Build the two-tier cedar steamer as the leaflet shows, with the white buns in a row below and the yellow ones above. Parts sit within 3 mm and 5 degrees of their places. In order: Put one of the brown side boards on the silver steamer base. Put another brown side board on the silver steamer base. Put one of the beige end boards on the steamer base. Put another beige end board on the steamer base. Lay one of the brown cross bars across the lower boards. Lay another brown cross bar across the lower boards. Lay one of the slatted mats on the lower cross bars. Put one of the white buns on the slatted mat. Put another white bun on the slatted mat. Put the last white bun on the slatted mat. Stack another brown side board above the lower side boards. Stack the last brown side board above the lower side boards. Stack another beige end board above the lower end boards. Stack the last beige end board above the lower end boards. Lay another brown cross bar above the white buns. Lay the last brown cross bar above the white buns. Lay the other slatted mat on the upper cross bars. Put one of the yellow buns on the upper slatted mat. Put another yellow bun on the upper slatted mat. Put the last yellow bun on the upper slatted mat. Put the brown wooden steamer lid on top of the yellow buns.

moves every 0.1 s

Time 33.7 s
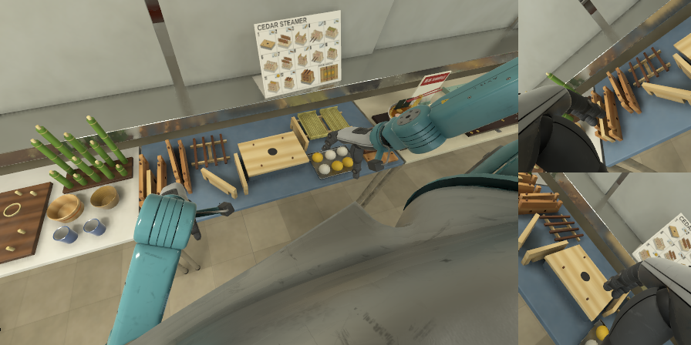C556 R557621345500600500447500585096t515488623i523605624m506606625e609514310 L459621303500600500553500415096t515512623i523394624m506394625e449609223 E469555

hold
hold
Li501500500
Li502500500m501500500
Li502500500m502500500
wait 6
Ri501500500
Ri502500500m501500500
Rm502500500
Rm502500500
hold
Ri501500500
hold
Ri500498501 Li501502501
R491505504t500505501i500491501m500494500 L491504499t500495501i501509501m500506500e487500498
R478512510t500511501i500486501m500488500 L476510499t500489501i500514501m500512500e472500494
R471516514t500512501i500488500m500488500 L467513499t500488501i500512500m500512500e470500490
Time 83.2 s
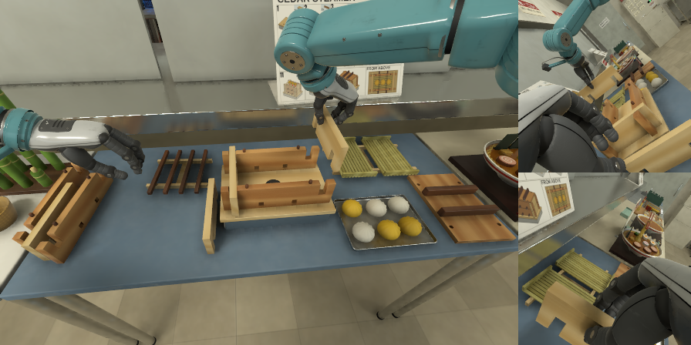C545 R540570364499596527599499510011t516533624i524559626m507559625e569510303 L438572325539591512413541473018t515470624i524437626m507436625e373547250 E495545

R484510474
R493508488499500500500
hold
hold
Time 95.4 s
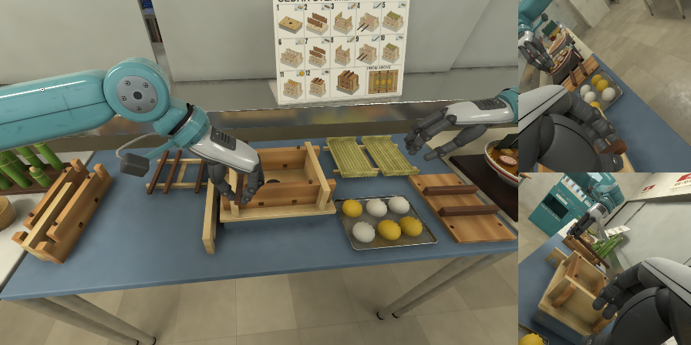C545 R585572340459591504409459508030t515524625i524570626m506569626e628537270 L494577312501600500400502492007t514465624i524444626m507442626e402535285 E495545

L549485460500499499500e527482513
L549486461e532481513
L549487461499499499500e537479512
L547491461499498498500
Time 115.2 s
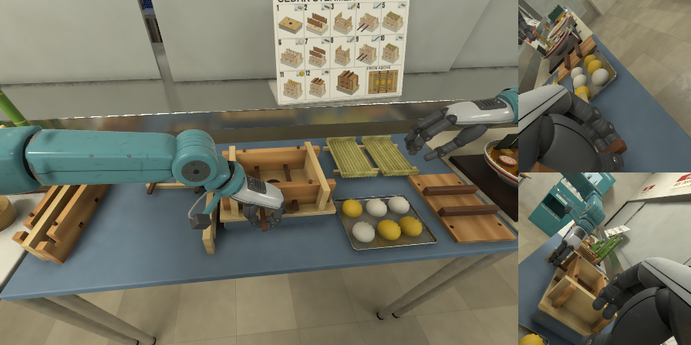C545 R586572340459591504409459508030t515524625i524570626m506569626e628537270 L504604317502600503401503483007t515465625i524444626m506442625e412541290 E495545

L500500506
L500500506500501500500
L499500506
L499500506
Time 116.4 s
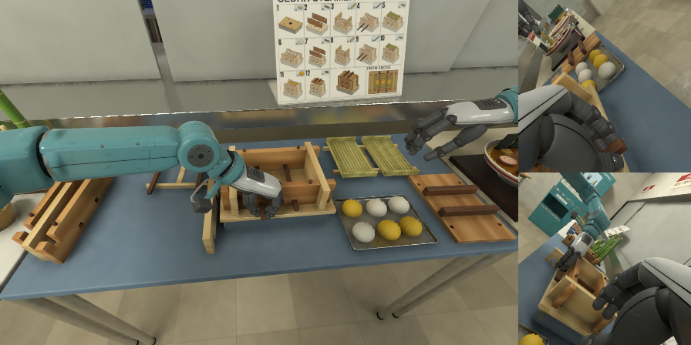C545 R586572340459591504409459508030t515524625i524570626m506569626e628537270 L503604324502600503401503484007t515465625i524444626m506442625e414543291 E495545

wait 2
L500500501t501492498i499504499m500503499
Lt499500500i500501500m500501500
Lt500501500i500499500m500499500
Lt500501500i500498500m500498500
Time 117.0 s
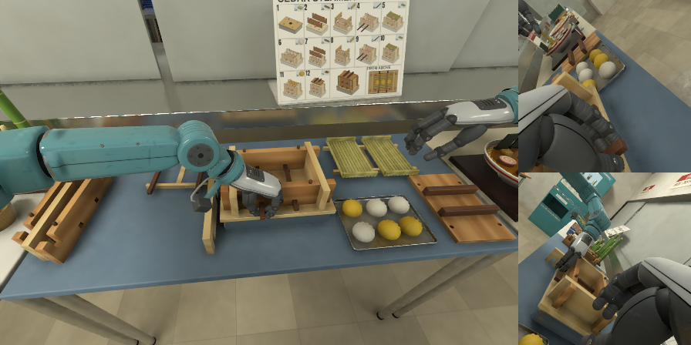C545 R586572340459591504409459508030t515524625i524570626m506569626e628537270 L503604324502600503401503484010t514467625i524443626m506441626e414543291 E495545

Lt500502500i500498500m500497500
L500500498t500502500i500497500m500497500
L501500486t501504500i500494500m500496500
L502500473i500495499e494491498
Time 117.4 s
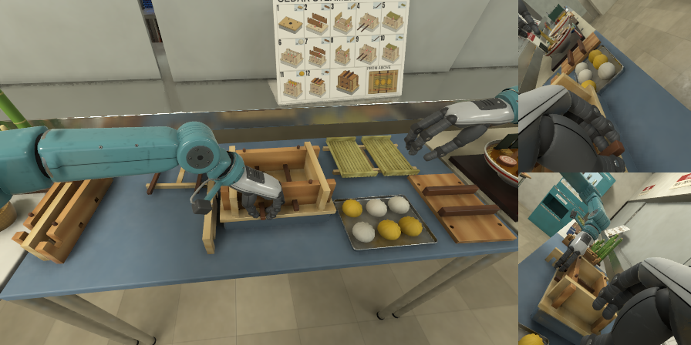C545 R586572340459591504409459508030t515524625i524570626m506569626e628537270 L503604321502600503401503484016t514469625i524439626m506438626e413543291 E495545

L502499473t501501500
L499499481
L492500491t500500499
L486501499i499500500
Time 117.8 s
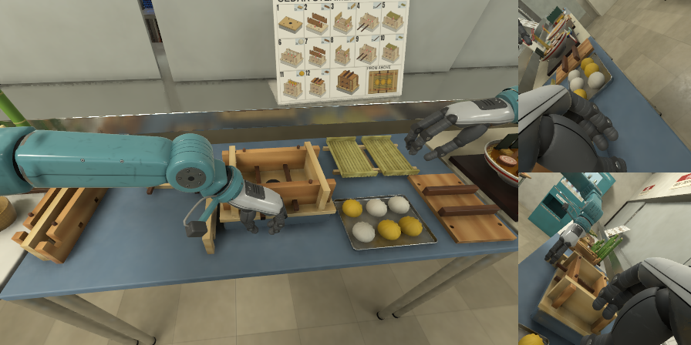C545 R586572340459591504409459508030t515524625i524570626m506569626e628537270 L502603313502600503401503484019t515470625i524436625m507436626e410540289 E495545

L489500507
L495500512
L498500514
L499500513
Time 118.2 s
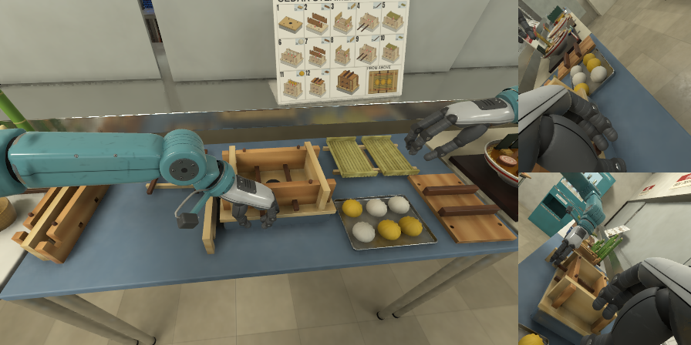C545 R586572340459591504409459508030t515524625i524570626m506569626e628537270 L499603316502600503401503484020t515471624i523436625m507436626e408541289 E495545

L499500508
hold
hold
R498505507499506498500t500499500i500501500m500501500 L501499497
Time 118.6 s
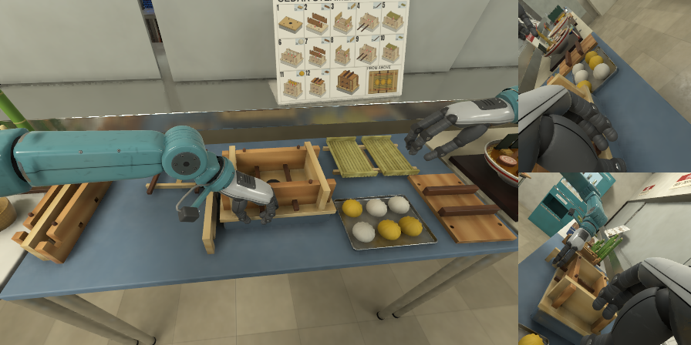C545 R586572340459591504409459508030t515524625i524570626m506569626e628537270 L499603319502600503401503484020t515471624i523436625m507436626e409542289 E495545

R496510515498513496500t500494500i500506500m500507500 L501495495
R495514522498519494500t500488500i500512500m500512500 L500485496e498488499
R494517526498524493500t500484500i500516500m500516500 L497474499e495483497
R493518529498526493500t500482500i500517500m500517500 L489463501500499498500e486483492
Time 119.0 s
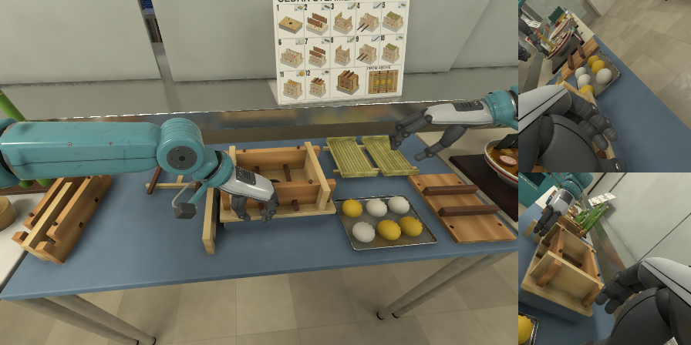C545 R584578349469594510411467533052t515514625i524581626m506581626e628537270 L499597318502600503401503484020t515471624i523436625m507436626e408538288 E495545

R493518529497526493500t500482499i500517499m500517499 L478458503500499496500e474487485
R492518530497526493500t500482498i500516499m500517499 L463463505501498493500e464495477
R492518530497526493500t500485498i499511499m500514499 L450473506501497491500e454504467
R492518530496525493500m500509500 L443482507501496490500e453511461
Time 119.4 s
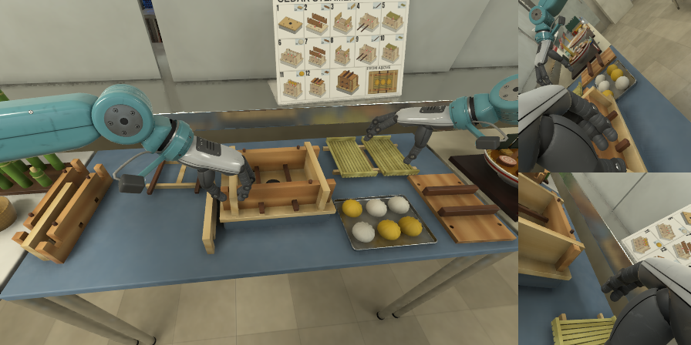C545 R581586362483598514427478565096t515491624i524602625m506602625e626535273 L484582320512599505403512481020t515471624i523436625m507436626e393535279 E495545

R491518531496525494500i500504499 L441487507501497489500e460514460
R492518531496526494500e478485527 L441490507501497489500
R493517531495526494500e474491530 L440490507501496490500
R494518532494526495500e469497533 L440489507501496490500
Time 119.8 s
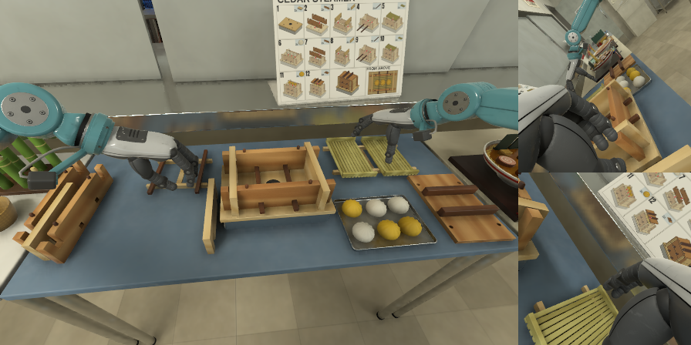C545 R578594375496599510455490589096t515487623i524606624m506606625e617530285 L460577322527596508407528476020t515471624i523436625m507436626e378541261 E495545

R494520532494526495500e466502532 L443489508502497490500
R493525530495524495500e463510532 L453491506502498492500
R494531527496522496500e463519529 L466495504501498494500
R497531518497515497500 L483497503
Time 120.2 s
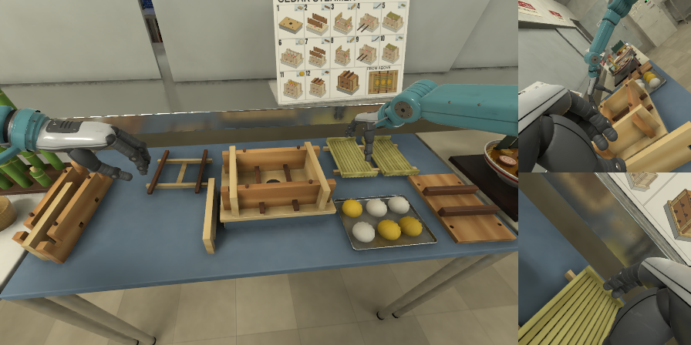C545 R576605386504600501487500599096t515487623i524606624m506606625e602534298 L440573325539591512412540474020t515471624i523436625m507436626e373544250 E495545

R499526508 L495499501
R501515502
hold
hold
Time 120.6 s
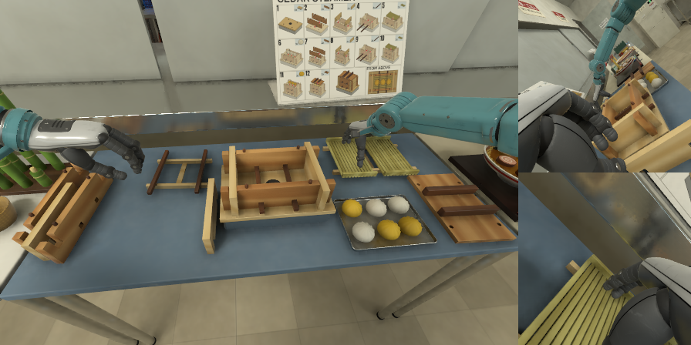C545 R575612388506600499493501600096t515487623i524606624m506606625e598539300 L438572325539591512413541473020t515471624i523436625m507436626e372544250 E495545

R500500500500501500500
hold
R500500500500500500500
hold
Rt500497499i499504498m500502499
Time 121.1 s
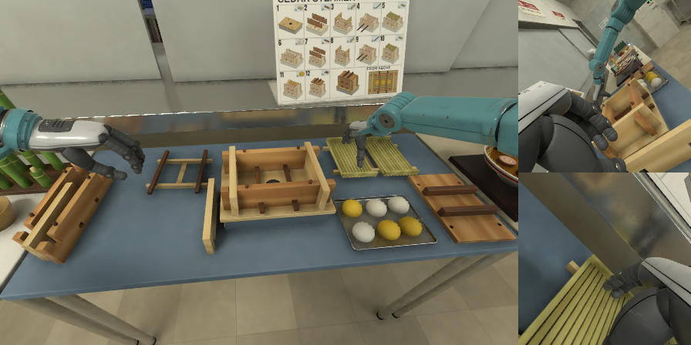C545 R575612388506600500493501600096t515487623i524606624m506606625e598539300 L438572325539591512413541473020t515471624i523436625m507436626e372544250 E495545

Rt499490495i499513494m499508496
Rt498483490i498516490m499516490
Rt502481486i498519485m498518487
Rt500486489m498512491
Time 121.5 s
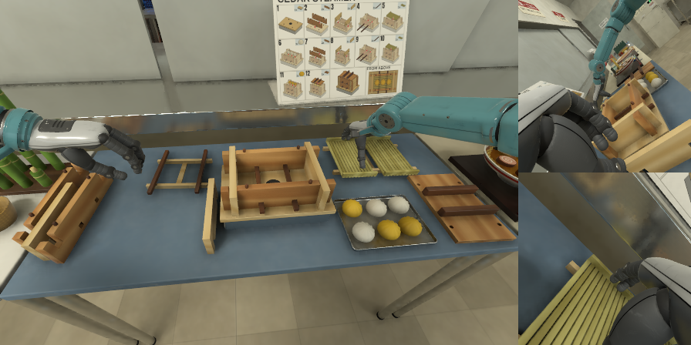C545 R575612388506600500493501600096t514471614i522622614m505621616e598539300 L438572325539591512413541473020t515471624i523436625m507436626e372544250 E495545

Rt501492493m499509492
Rt498497497
hold
Rt500503501i500497502m500497503
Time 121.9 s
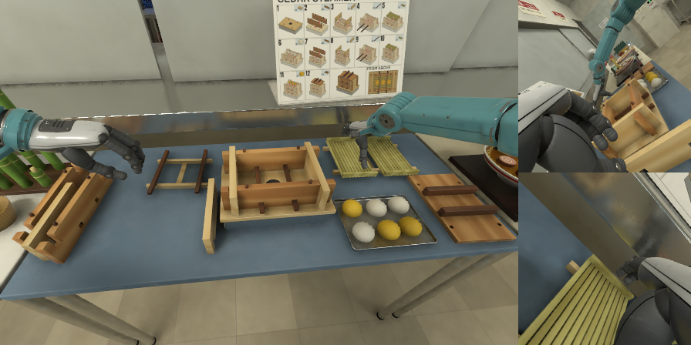C545 R575612388506600500493501600096t514464607i521630607m504630608e598539300 L438572325539591512413541473020t515471624i523436625m507436626e372544250 E495545

R499502502t501505504i500495504m500495504
R499504504t501504504i500496504m500495504
R499505505t500503503i500497503m500495504
R499504504t500503503i500496504m500496504
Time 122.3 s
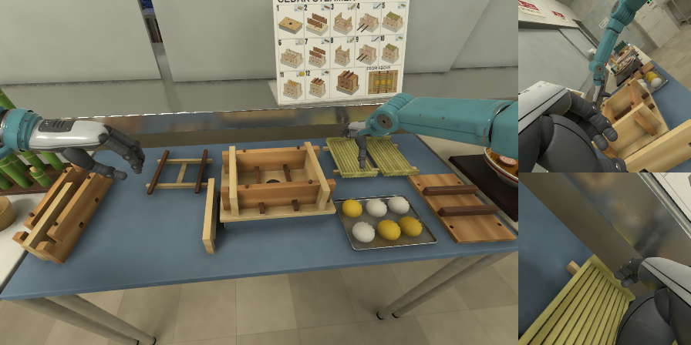C545 R575613390506600499493501600096t515468611i521625611m504624613e596540301 L438573325539591512413541473020t515471624i523436625m507436626e372544250 E495545

R499504504t500503502i500495504m500497503
R499505504t500503502
R499510503i500499500
R500514501i500497501m500498500
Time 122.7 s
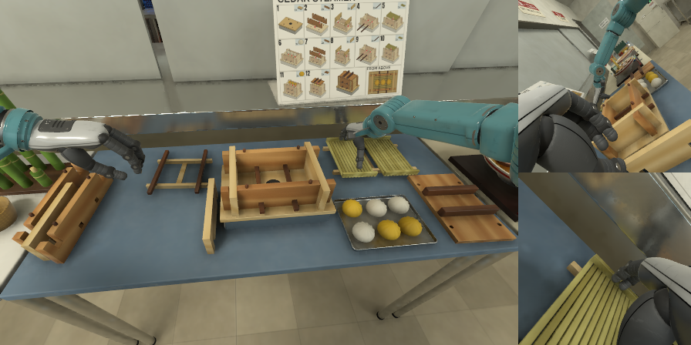C545 R575616391506600499493501600096t515472614i521620615m504621616e594543302 L438572325539591512413541473020t515471624i523436625m507436626e372544250 E495545

R500510500i500500501m500499500
hold
Rt500505503i500497502m500498501
Rt500501500i500500499m500501500
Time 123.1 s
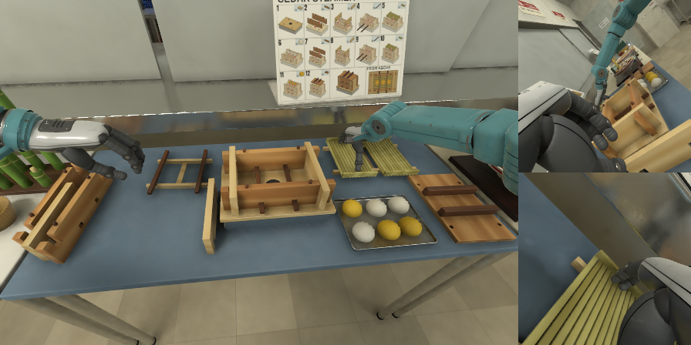C545 R575618391506600500493501600096t515474615i521619616m504620616e593544302 L438572325539591512413541473020t515471624i523436625m507436626e372544250 E495545

Rt500497498i500503497m500504498
R500502500t500490492i500510492m500509493
R500503500t500491492i500510492m500510491
R500504500m500507494
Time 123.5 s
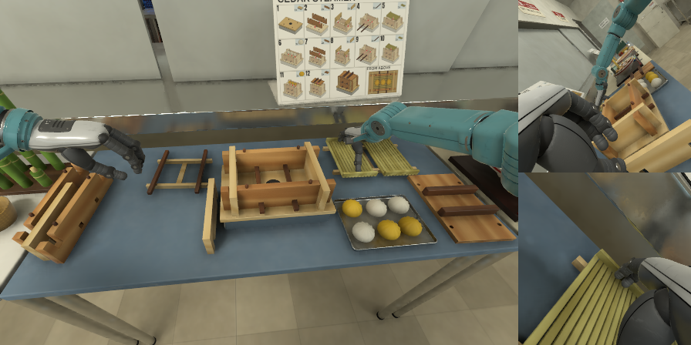C545 R575619391506600500493501600096t515470611i521626610m504625611e593545302 L438572325539591512413541473020t515471624i523436625m507436626e372544250 E495545

R500504500t501493493i500505496m500508495
Rt501491493m500508496
R500504500t501489491i500505496m500508495
Rt501488491i500506496m500509495
Rt501487490m500511495
Rt501486488i500507495m500512494
Rt501485488i500508495
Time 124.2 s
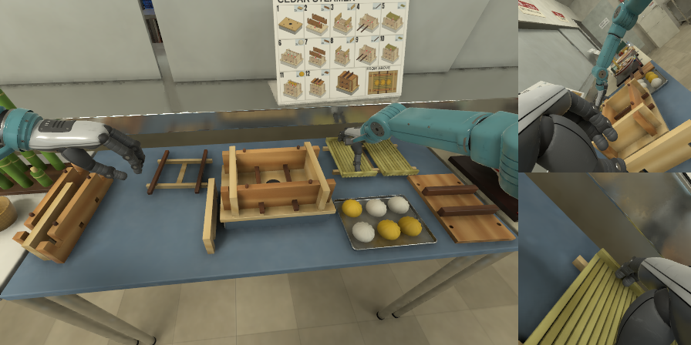C545 R575619392505600500493500600096t515470611i521626609m504625610e593545303 L438573325539591512413541473020t515471624i523436625m507436626e372544250 E495545

Rt501483486i500508494m500513493
Rt501482485i500509494m500514493
Rt502481484i500509493m500515492
R500500499t502480482i500510492m500516491
R501495498t502479481i500511492m500517491
R501489493t502478479m500518490
R501483488t502477478i500512492
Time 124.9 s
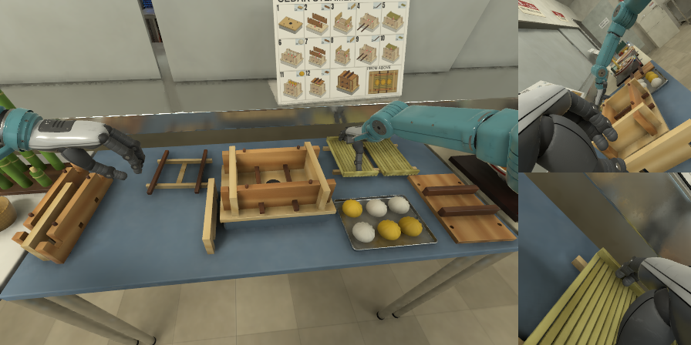C545 R575618391506600499493501600096t515471612i521627609m504626610e595543301 L438573325539591512413541473020t515471624i523436625m507436626e372544250 E495545

R501477483t502476476i500512491m500519489e520475488
R502470481500500500500t502475474i500512490m499519488
R501458487t502474473m499520488
R499449494500499500500t503473471i500513489m499521487
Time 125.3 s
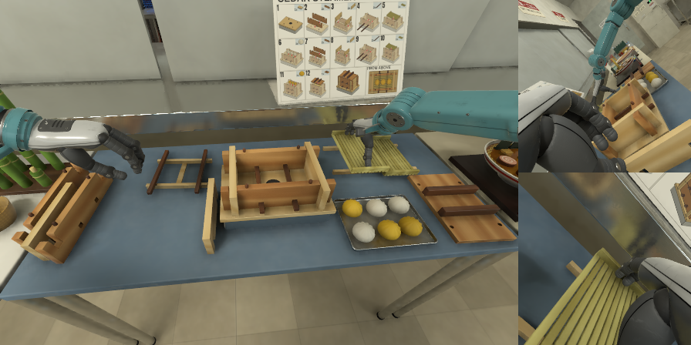C545 R576607384506600500493500600096t514471612i521627609m504626610e603533296 L438572325539591512413541473020t515471624i523436625m507436626e372544250 E495545

R492445495500495500500t505472471i500513489e507475491
R484449492499489500500t505471470i500514488m499522486e505477491
R473465486499481499500t506471470m499522485e504486494
R465483481499475499500t506471469m499523484e504496496
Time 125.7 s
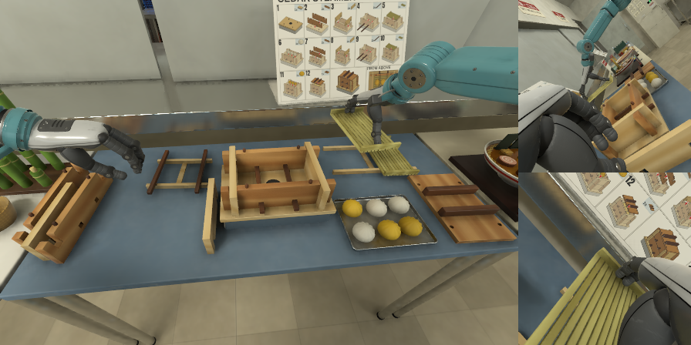C545 R569584380506600501478500597096t514471612i521627609m504627610e606524293 L438572325539591512413541473020t515471624i523436625m507436626e372544250 E495545

R461494480499472499500t506471469i499515487e502500498
R460496479500472500500m499524484e500502501
R459498479500472500500t506471468m499525482e497502503
R460498480499472500500t506471468i500516486
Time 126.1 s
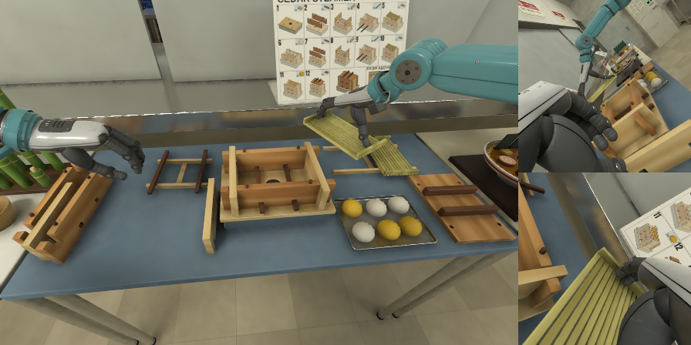C545 R552582371507600504440501580096t515471612i521628608m504627610e606524293 L438572325539591512413541473020t515471624i523436625m507436626e372544250 E495545

R460496480500472499500m499526482
R460497478500472499500t507471467i500516485m499526481
R461497478500472500500i500517485m499527480
R461497479499472500500
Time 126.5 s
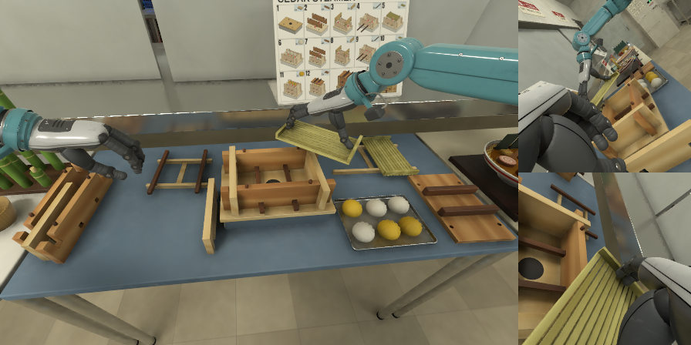C545 R535581362506600507413502549096t515472612i521628608m504627610e602527296 L438572325539591512413541473020t515471624i523436625m507436626e372544250 E495545

R461497480500472500500i499517485m499528479e482504512
R460498480500472499500t507470466i499517485m499528479e477501513
R460500479500472499500t508470465m499528478
R463504480500474500500i499517484
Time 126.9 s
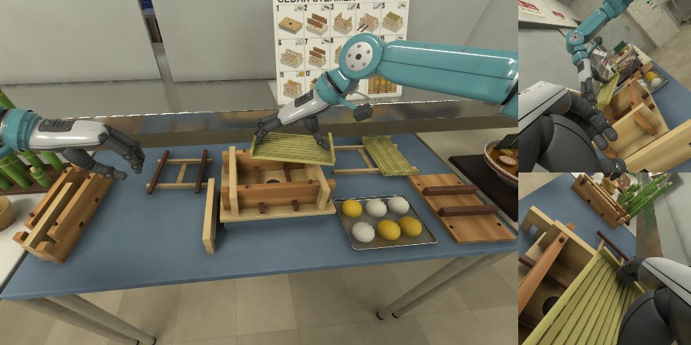C545 R518580353504600509400503509096t515472613i521629608m504628610e593528302 L438573325539591512413541473020t515471624i523436625m507436626e372544250 E495545

R474513486500482500500
R487518493500490500500t509469464i500517484m499528477
R495513497t510469464
Rt511469463i500517484
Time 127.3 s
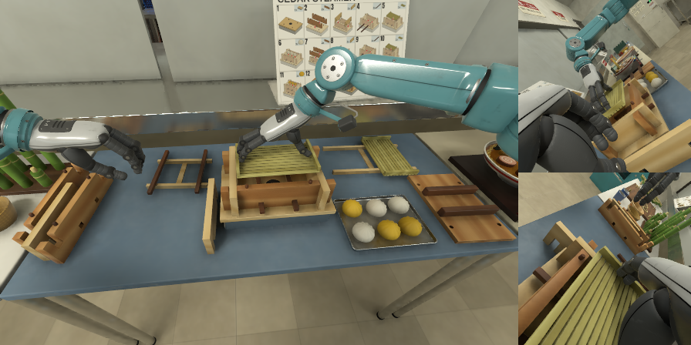C545 R511586349502600509400503491096t513473613i521629607m504629609e588533304 L438573325539591512413541473020t515471624i523436625m507436626e372544250 E495545

Rt512469463m499528477
hold
Rt514468464
R501501500t515468463
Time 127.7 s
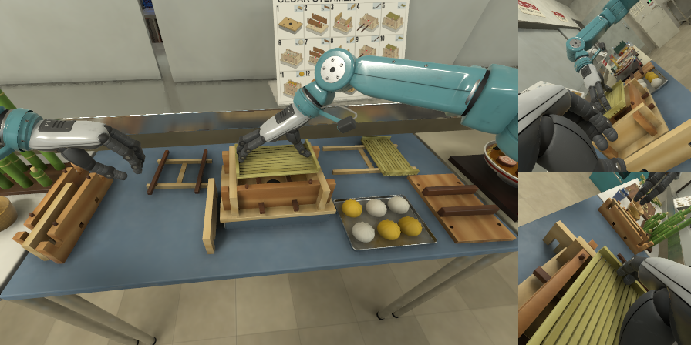C545 R511586349502600509400503491096t512474613i521630607m504629609e588533304 L438573325539591512413541473020t515471624i523436625m507436626e372544250 E495545

R500503500t514468463m499528477
R500505500
R500505499t511468463m499528476
R500505499500501499500i499517485
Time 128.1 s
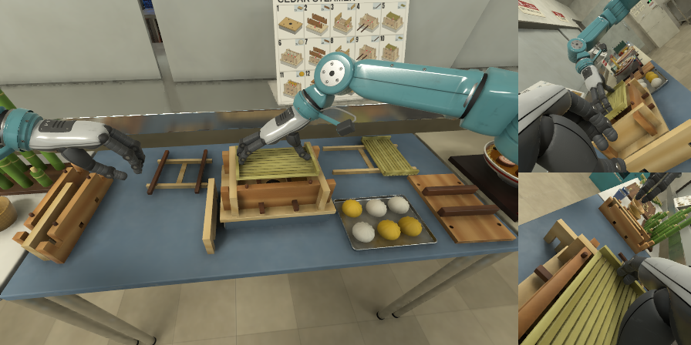C545 R511588349502600509400503491096t516474614i521630607m504629609e588534304 L438573325539591512413541473020t515471624i523436625m507436626e372544250 E495545

R500506499
R499506500
R500506500
R500505500
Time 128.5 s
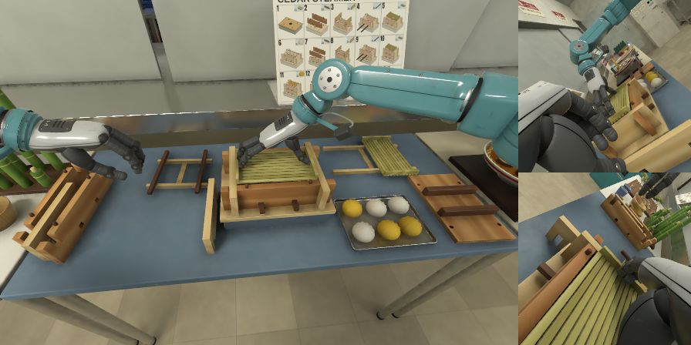C545 R511590348503600509400504492096t516474614i521630607m504630608e588535304 L438573325539591512413541473020t515471624i523436625m507436626e372544250 E495545

R500505500
R500505500t511467463
R500503500
hold
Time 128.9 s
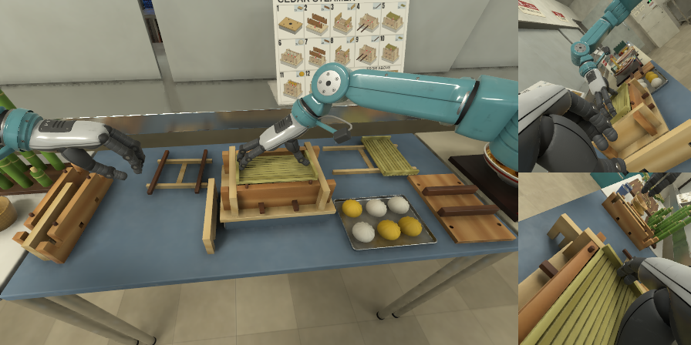C545 R511592348504600509400504492096t516474614i521630607m504630608e588536305 L438573325539591512413541473020t515471624i523436625m507436626e372544250 E495545

Ri500516485
hold
R500502500503500501500m500528476
R500506501507498502500e508499497
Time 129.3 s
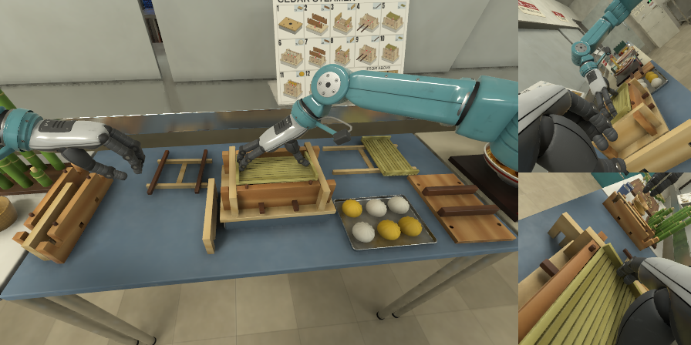C545 R511592348503599512400504491096t517474614i521630607m504630608e588536304 L438573325539591512413541473020t515471624i523436625m507436626e372544250 E495545

R500511501508498502500i500516484
R501515500
R501517500
R500516500501500501500i500515485
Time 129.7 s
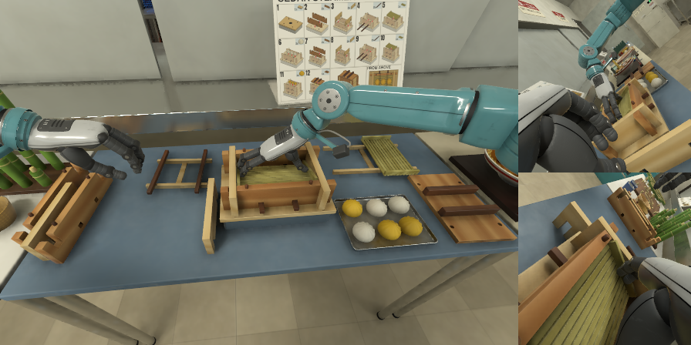C545 R511598349502598517401504490096t517474614i521630607m505630608e590537304 L438572325539591512413541473020t515471624i523436625m507436626e372544250 E495545

R500514500
R500511500t509468463
R500506500m498527477
Rm497527477
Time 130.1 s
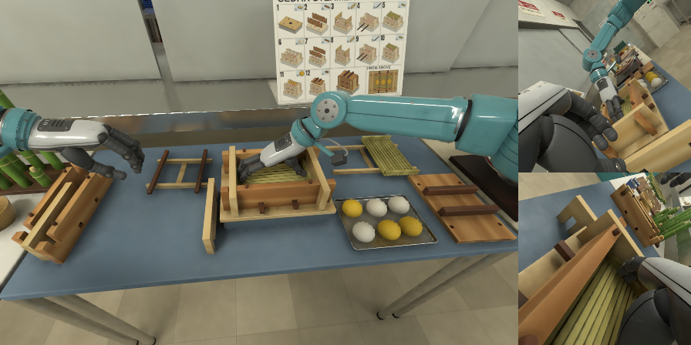C545 R511602349502598518401503490096t515474614i521630606m505630608e590539304 L438572325539591512413541473020t515471624i523436625m507436626e372544250 E495545

hold
Ri500515486
hold
Rt503486492i500500502m498505500
R498500501t501494497i500491508m499493507
R498500500t499496498i500490508m499492508
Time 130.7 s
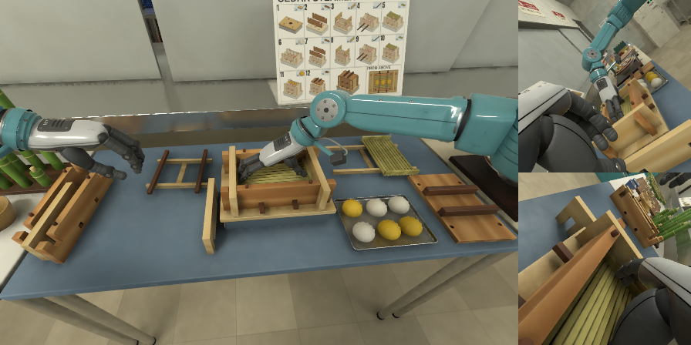C545 R510601349501598518401503490096t517470613i521625611m504625613e590539304 L438572325539591512413541473020t515471624i523436625m507436626e372544250 E495545

R500500500t498499499m499495504
R500497500t499501501m500496503
R500495500t500502501
R500492500t500503502m500498501
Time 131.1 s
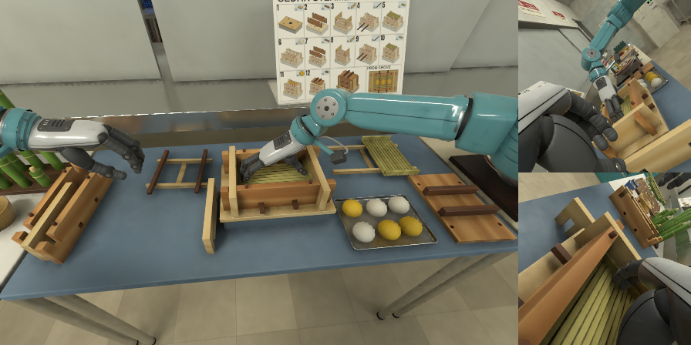C545 R510600349501598518401503490096t515472613i521620615m504621617e590539304 L438572325539591512413541473020t515471624i523436625m507436626e372544250 E495545

R500488500i500497501m500498500
R500484500t500499499i501500501m500500499
R500480500t500499499m500499500e499488500
R500475501t500505502i500497501m500498501e498485500
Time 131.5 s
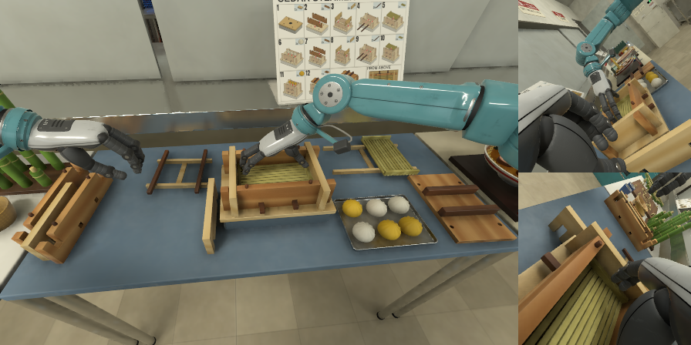C545 R510594349501598518401503490096t515472614i521620616m504620616e590536304 L438572325539591512413541473020t515471624i523436625m507436626e372544250 E495545

R500468500t500501501i500499500m500501500e499483499
R500466500t500502501i500497501m500500501e499484499
R500472500t500498499i500503499m500502500
R500482500i500502499
